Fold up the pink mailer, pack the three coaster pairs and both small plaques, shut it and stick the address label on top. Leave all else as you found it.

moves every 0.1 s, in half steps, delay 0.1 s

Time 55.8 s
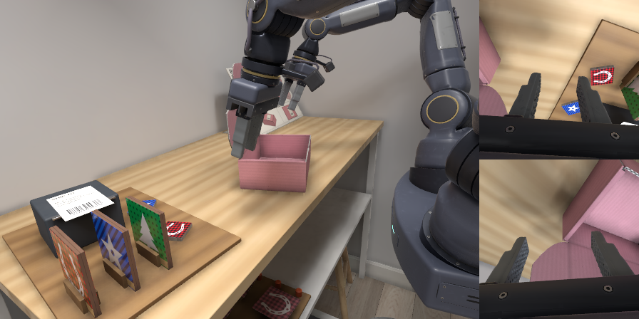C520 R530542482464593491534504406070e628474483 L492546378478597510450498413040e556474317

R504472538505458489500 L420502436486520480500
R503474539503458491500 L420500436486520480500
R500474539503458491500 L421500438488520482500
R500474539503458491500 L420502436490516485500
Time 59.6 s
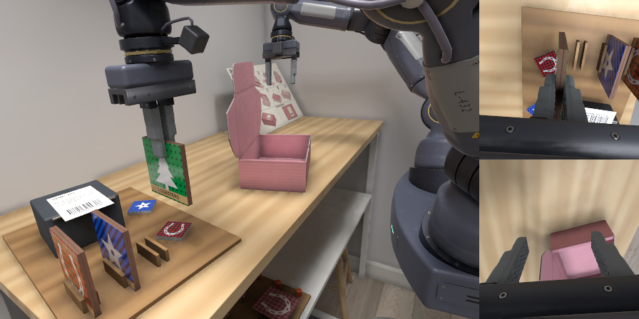C520 R530528503494598480590496457070e608487495 L472537362501600503436503423008e538484317

L593498565523486487500
L594498566523486487500
L591500566521486488500
L589500570523486487500e540480494
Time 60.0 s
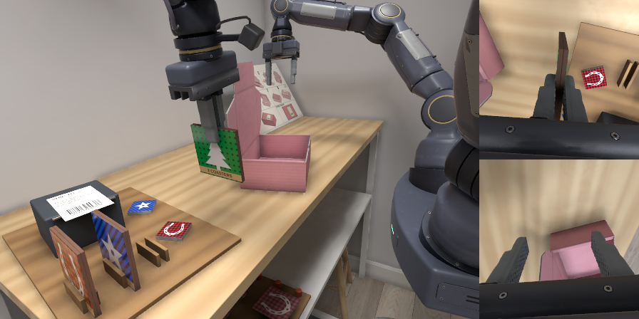C520 R530528503494598480590496457070e607487495 L488536374508598516444518419008e546480316

L583502579524486489500e529486497
L571504585524486489500
L559504596523486487500
L548506601523486487500
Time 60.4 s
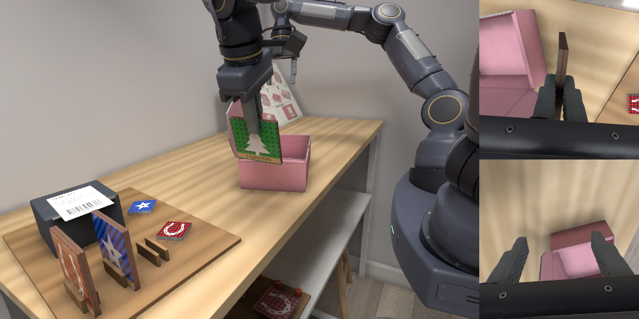C520 R530528503494598480590497457070e607487495 L506537393513593534455537418008e552476316

L537510603524486489500
L531512605524484489500
L531518605524484489500e446524520
L529522606524484489500
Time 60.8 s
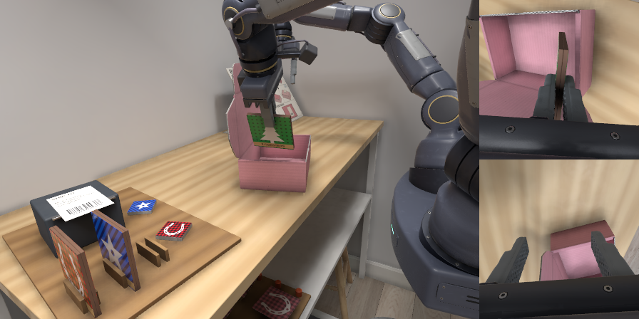C520 R530528503494598480590497457070e607487495 L513540414517585550468552421008e543479320

L530528603524486489500
L530536603522486490500
L527546596514490493500
L526560587
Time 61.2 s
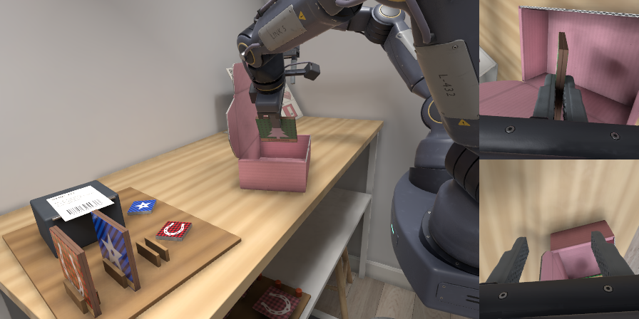C520 R530528503494598480590497457070e608487495 L519545433518576562479564427008e535483325

L521576576
L518584561
L512566538
L506540520501500502522
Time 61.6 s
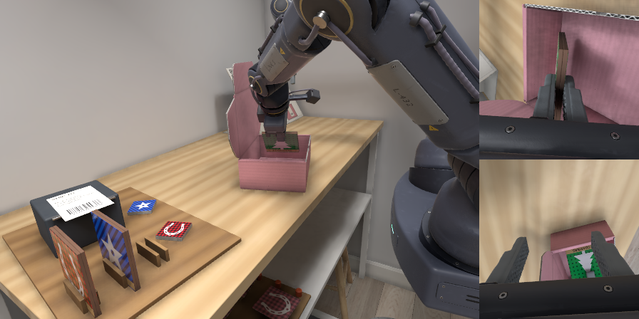C520 R530528503494598480590497457070e608487495 L523562450518575564481567428008e524490341

L502516506
hold
hold
hold
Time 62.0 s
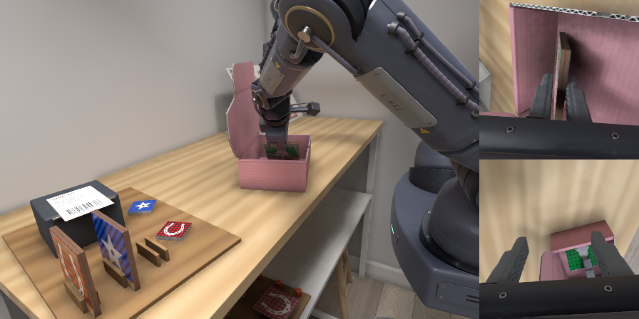C520 R530528503494598480590497457070e608487495 L524565452518574564481567428020e524490343

hold
L502500499
L501506497
L501512494
L497524485
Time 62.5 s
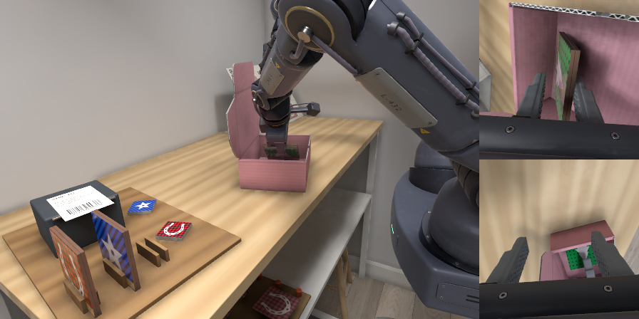C520 R530528503494598480590497457070e608487495 L524566452517574564481567428030e523491343

L494532477
L495536475497500502500e489516491
L496534476492500503500
L496524476482500505500
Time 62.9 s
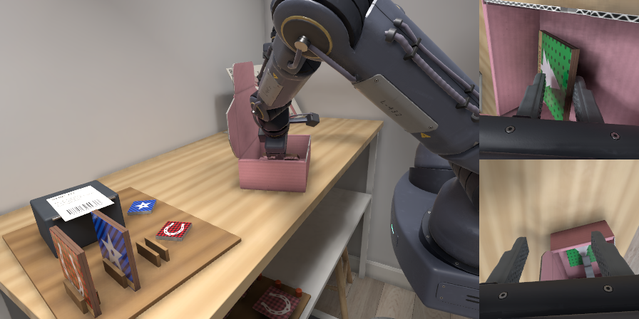C520 R530528503494598480590497457070e608487495 L522573448517576563480565427030e521493341

L495512475473500506500
L496498476471500508500
L495494479476500507500
L496494488486498505500
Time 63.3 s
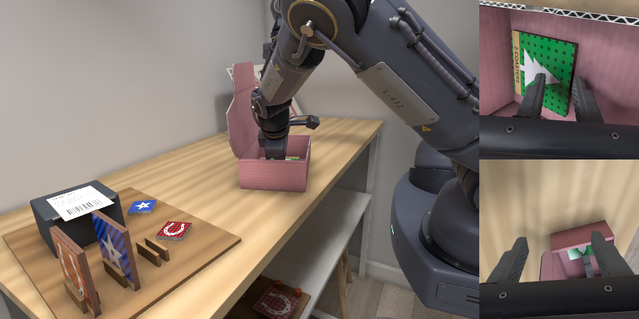C520 R530528503494598480590497457070e608487495 L521575443514586549478551417030e526487346

hold
L501498497498500501500
hold
hold
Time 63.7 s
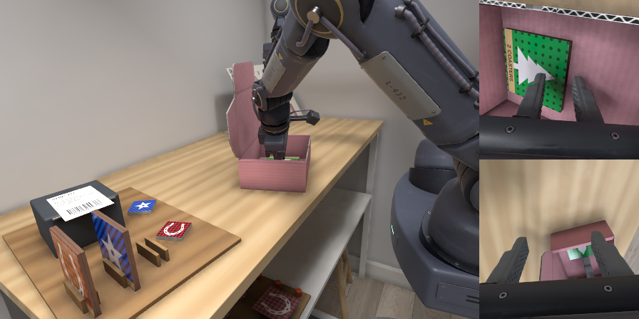C520 R530528503494598480590497457070e608487495 L521575442512588545477547415030e527486347

L500454490
L495410479
L492390464497504502500
L489402449491510504510
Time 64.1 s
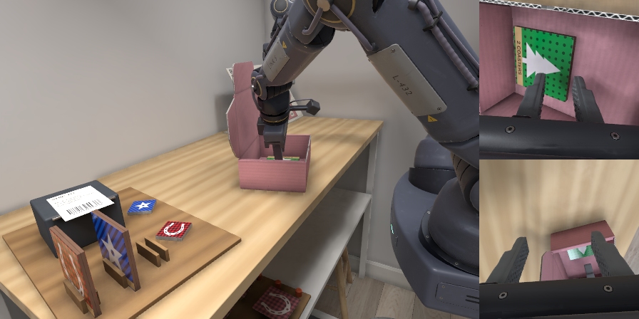C520 R530528503494598480590497457070e608487495 L520563439512589545477546414030e533481341

L482426428487512506500
L477450407487514506500
L473474394487514506500e534486447
L472484388486514507500e537488448
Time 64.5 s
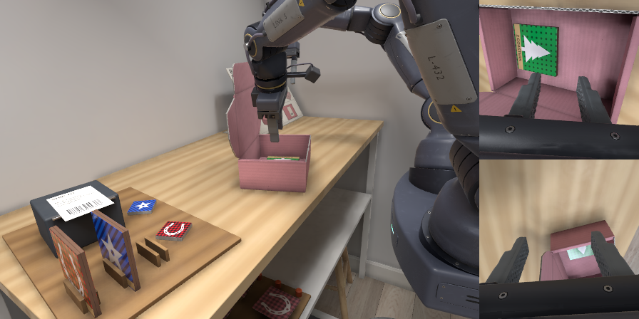C520 R530528503494598480590497457070e607487495 L517550426511592538469539413040e540477334

L472490386485514506500
L471490387485514506500
L463490390486514507500
L454492394486512507500
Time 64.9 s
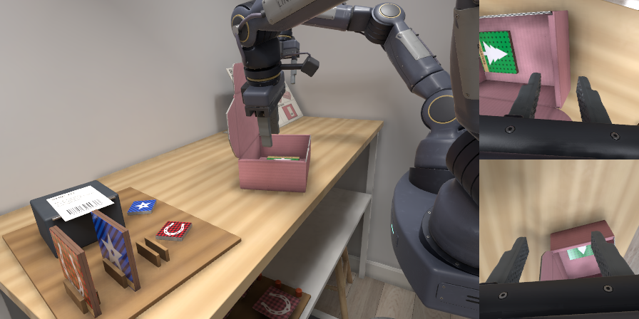C520 R530528503494598480590497457070e607487495 L510546401510596526458528414040e552473323

L439496401486512507500
L427498412486514507500
L417500419485514506500
L412502422485514506500
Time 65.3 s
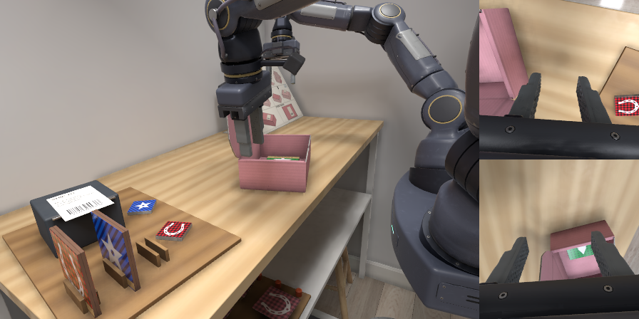C520 R530528503494598480590497457070e607487495 L497545381507598516448517416040e550475321

L414502428486512507500e453528496
L410502426487512509500
L410500426487514509500
L411500428486512507500
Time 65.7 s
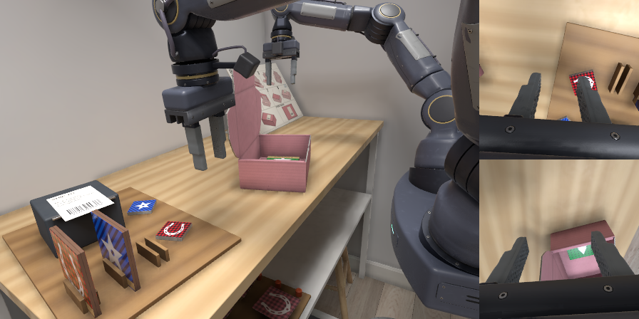C520 R530528503494598480590497457070e608487495 L478546366503600506440507420040e542480320

L411500428489508505500
L411502428495504503500
L411502428497502502500
L416502431
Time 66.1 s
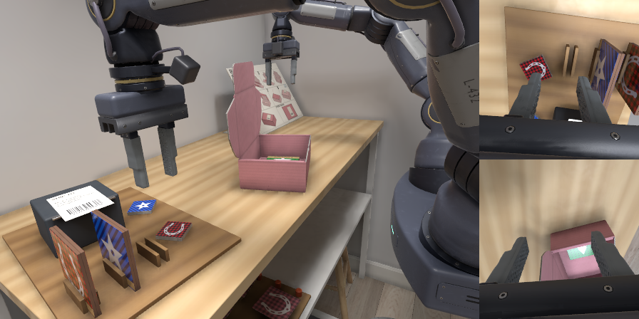C520 R530528503494598480590497457070e608487495 L459546350501600501436501423040e531489322

L450500459
L481500484
L500496500
hold
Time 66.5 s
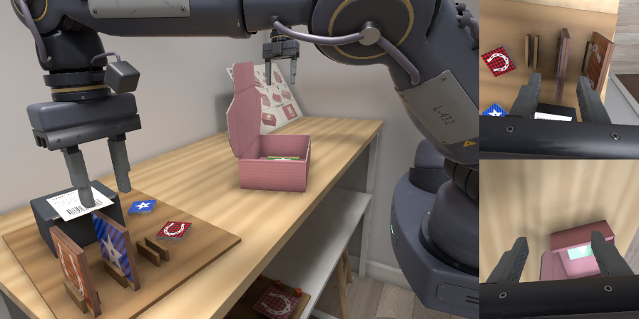C520 R530528503494598480590497457070e608487495 L450546343501600500436500423040e526493323

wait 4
L503498501
hold
hold
L502524499
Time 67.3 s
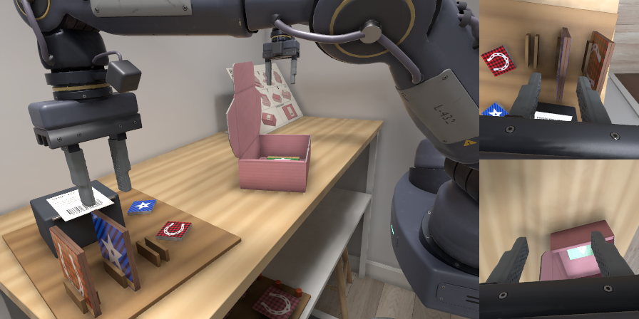C520 R530528503494598480590497457070e608487495 L450546343500600499436500423040e526493323

L499552498
L498568494e490520482
L498560494
L501538497
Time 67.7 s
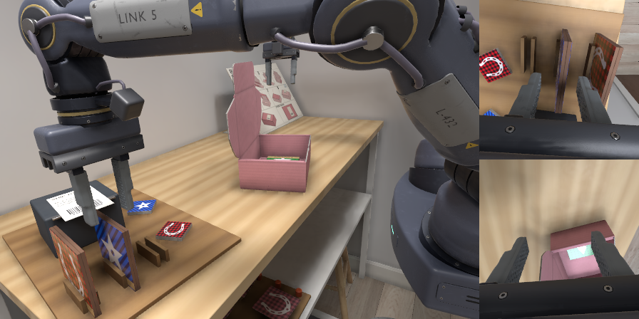C520 R530528503494598480590497457070e608487495 L450557342500600499436500423040e525496320

L502514499
hold
L503498501501500502460
hold
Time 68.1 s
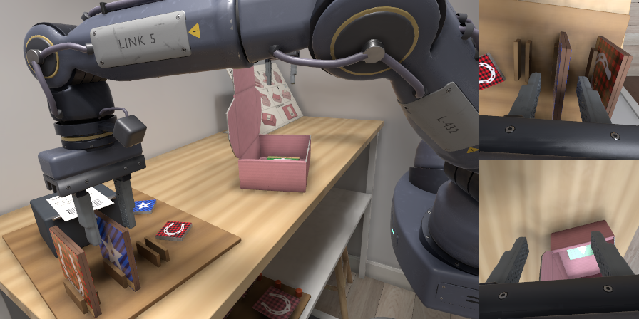C520 R530528503494598480590497457070e608487495 L450560342500600500436500423040e525496320

L502496499500500500500
hold
hold
hold
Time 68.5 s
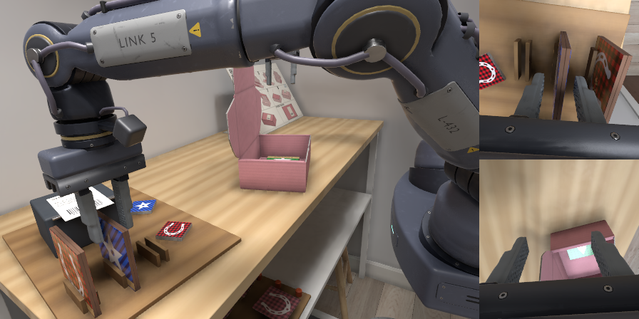C520 R530528503494598480590497457070e608487495 L449560342500600500436500423018e525496320

hold
hold
hold
hold
L503454501
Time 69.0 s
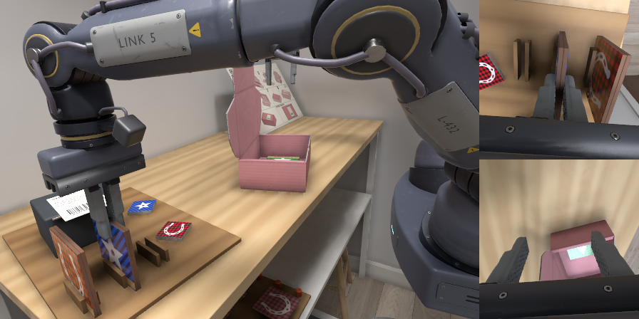C520 R530528503494598480590497457070e608487495 L449560342500600500435500424008e525496320

L507410503
L519388514
L537404526
L558432542502500499500
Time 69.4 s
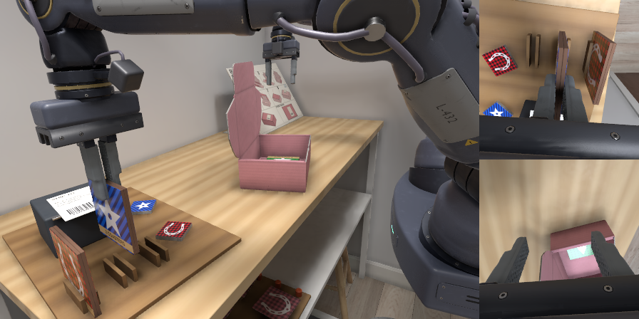C520 R530528503494598480590497457070e608487495 L453541345500600500436500423008e528490323

L576464557505498497500
L587486566511494495500e549464486
L590494567516490491500e546470483
L590498567519488489500
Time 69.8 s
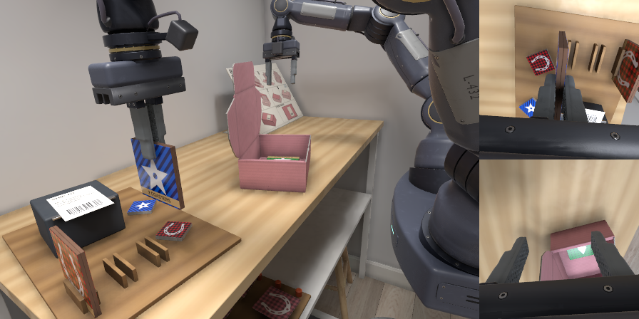C520 R530528503494598480590496457070e607487495 L469536358503600506439507421008e539482321

L591498569521486488500
L590500567521486488500
L590500567521488488500
L588498568521488488500
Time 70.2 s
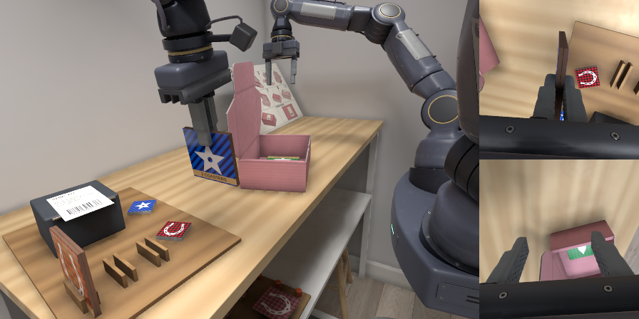C520 R530528503494598480590496457070e607487495 L488536372509597521447523418008e550476319

L585498570521488488500
L582500580522486490500
L574502587522486490500
L561504592521488488500
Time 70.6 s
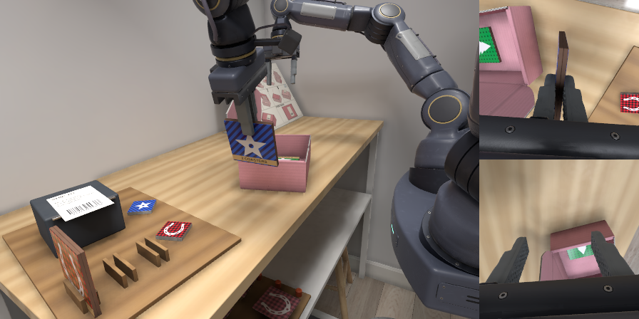C520 R530528503494598480590497457070e607487495 L504537389513592536458538418008e558472320

L548506598521488488500
L539508602522488490500e467512505
L535510607522486490500
L532514607522486490500
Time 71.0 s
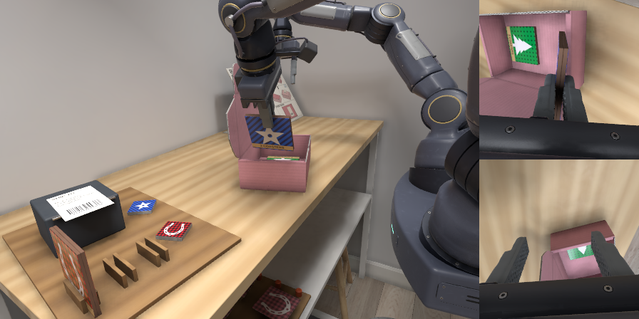C520 R530528503494598480590497457070e607487495 L512538407516586548467551421008e555473321

L532516607522488490500
L528520604520488491500
L529528602519488492500
L528540600513492494500
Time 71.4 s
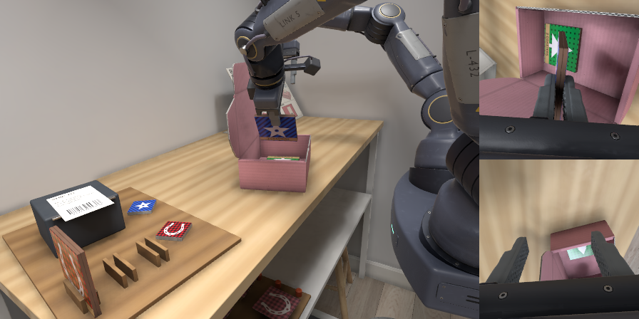C520 R530528503494598480590497457070e607487495 L518543432518576562479565427008e542477328

L526556591
L521572576
L516582559
L511564536
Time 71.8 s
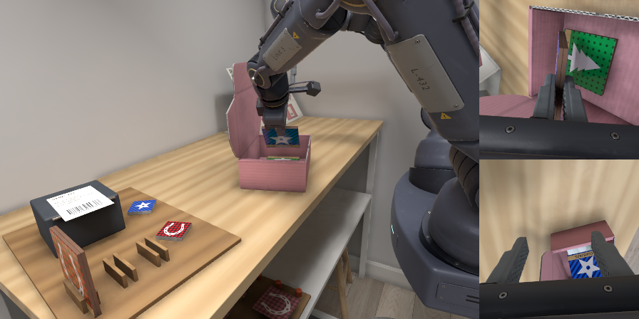C520 R530528503494598480590497457070e607487495 L523555447518575564481567428008e533481338

L505538518501500502522
L502516506
hold
hold
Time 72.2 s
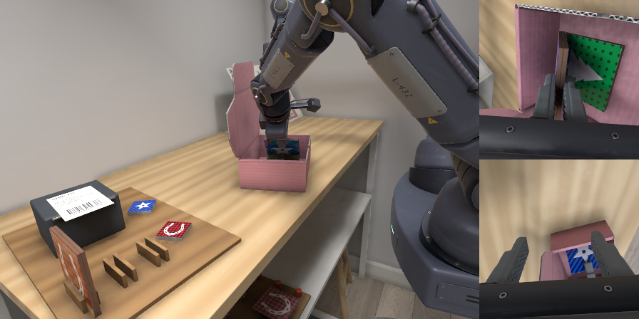C520 R530528503494598480590497457070e608487495 L524563451518574564481567428022e529485344

hold
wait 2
L501504497
L500512493
L497524485
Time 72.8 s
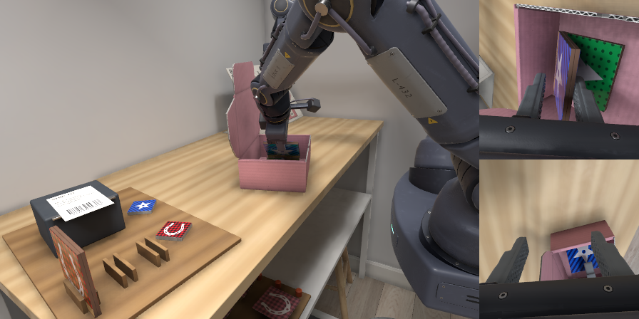C520 R530528503494598480590497457070e608487495 L523564451518574564480567428030e528486344

L494532477
L495536475497500502500
L496534476492500503500
L497532475482500505500e505494518
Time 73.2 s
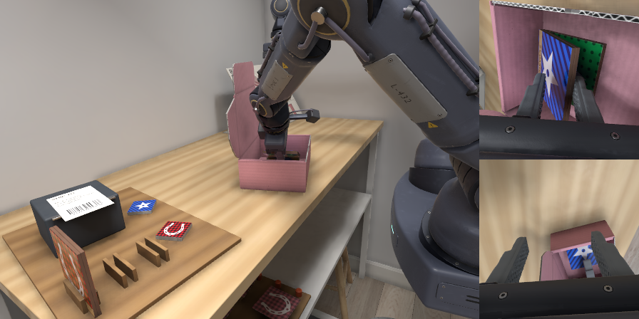C520 R530528503494598480590497457070e608487495 L522570446517576563480565427030e527487343

L495524475473500506500
L493510476471500508500
L495496479476500507500
L497494485485498506500
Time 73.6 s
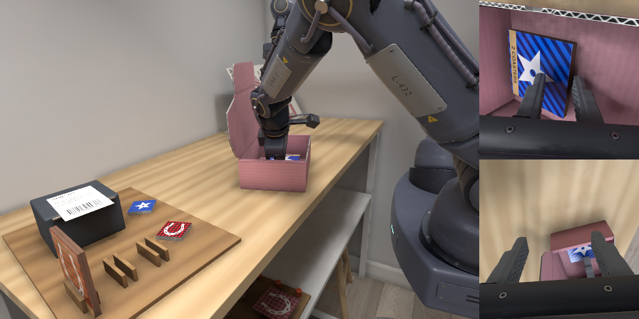C520 R530528503494598480590497457070e608487495 L521575442514586549477551417030e531483348

hold
hold
hold
L502498499
hold
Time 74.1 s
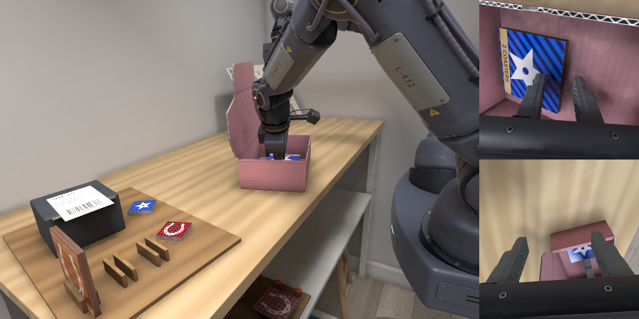C520 R530528503494598480590497457070e608487495 L521574441512588545477547415030e532482349

hold
L501500497
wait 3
L500456490
L498414480500502500500
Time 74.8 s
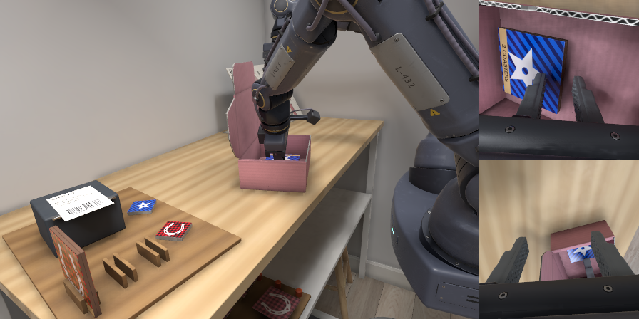C520 R530528503494598480590497457070e608487495 L521574440512588545477547414030e533481348

L495392467498504501500
L489404456494506502510
L482428435491508504500
L478450415489510505500
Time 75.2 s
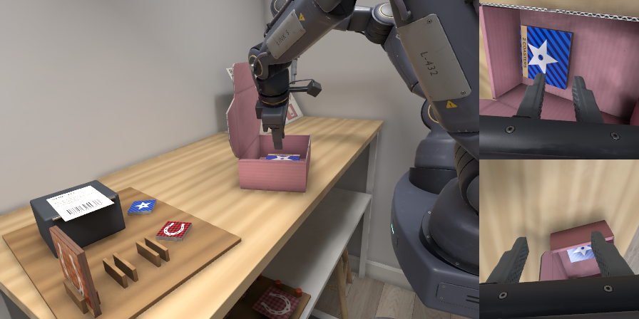C520 R530528503494598480590497457070e608487495 L519556435512589543475545414030e540476341

L475470401489512505500
L473482394487512506500
L472490393487512506500
L473492397487512506500
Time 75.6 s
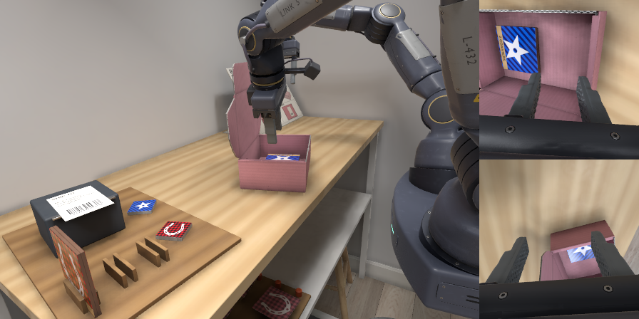C520 R530528503494598480590497457070e607487495 L514548415511593535467537413040e549472331

L469492398487512506500
L461492398487512506500
L451494405489512505500
L439498411487512506500
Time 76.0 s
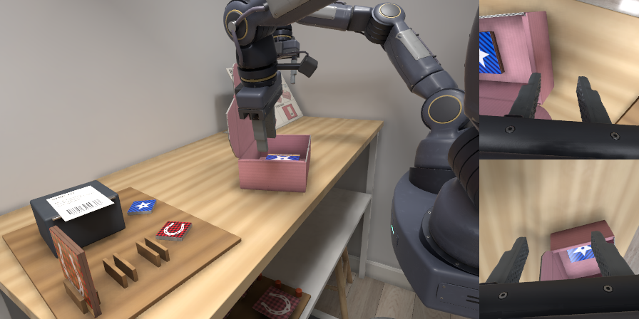C520 R530528503494598480590497457070e607487495 L508546395510596527458528414040e556471326

L430500419487512506500
L422500425487512506500
L419500427487512506500e458522495
L418500430488512508500
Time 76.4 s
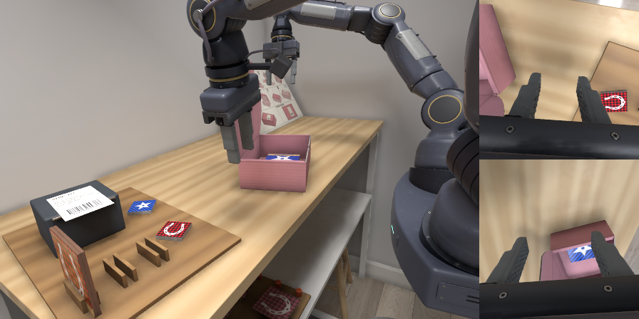C520 R530528503494598480590497457070e607487495 L494546377508598518449520416040e553472324

L421500431488510508500
L421500431488510508500
L421500431487512506500
L417500429487512506500
